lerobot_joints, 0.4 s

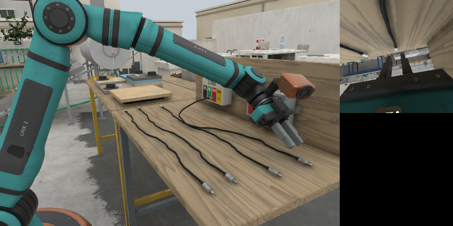R joints -7 20 95 -58 63 102, 893 -64 49, 31 -72 -62, 92 40 0, 23. Camera 525 -599 317, 6 95 -30, 100 -8 -3
{"j1.pos": -7.3, "j2.pos": 20.3, "j3.pos": 94.6, "j4.pos": -58.2, "j5.pos": 62.6, "j6.pos": 101.6, "grip.pos": 21}

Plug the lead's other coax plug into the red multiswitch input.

{"j1.pos": -6.9, "j2.pos": 22.0, "j3.pos": 95.5, "j4.pos": -59.5, "j5.pos": 61.7, "j6.pos": 104.1, "grip.pos": 21}
